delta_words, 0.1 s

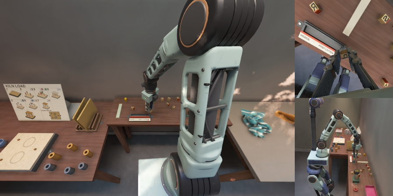R 17 573 429, 0 100 1, 67 0 74, 21. Base. Camera 659, 0 73 68, 100 0 0

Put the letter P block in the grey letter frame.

R left 13 near 6 ccw 18 close 21 B500500500
